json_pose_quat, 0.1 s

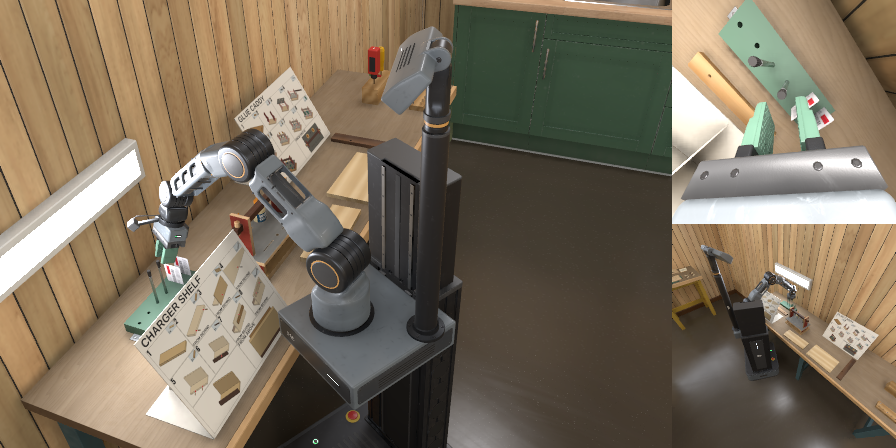R 299 -482 156, 38 0 -93, -1 -100 0, 28. Base. Camera 709 927 1305, -45 -65 -61, -80 60 -5
{"arm": {"position": [0.299, -0.482, 0.156], "rotation": [0.001, 0.982, -0.005, 0.191], "gripper": 0.028}, "base": [0.000, 0.000, 0.000]}

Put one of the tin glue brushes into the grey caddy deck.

{"arm": {"position": [0.300, -0.483, 0.152]}}
